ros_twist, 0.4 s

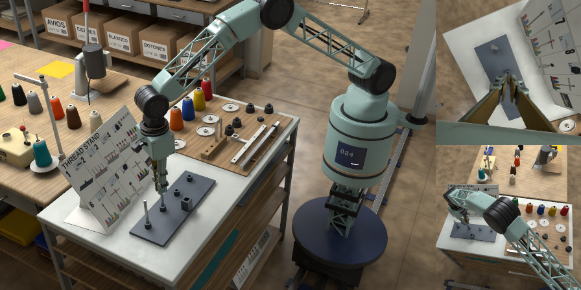R 842 -495 129, -1 0 -100, -47 -88 0, 8. Camera 1784 256 1155, -71 -40 -58, -48 88 0

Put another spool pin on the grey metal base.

twist: {linear: {x: 0.000, y: 0.000, z: -0.008}, angular: {x: 0.00, y: 0.00, z: 0.00}}
gripper: {position: 0.000}
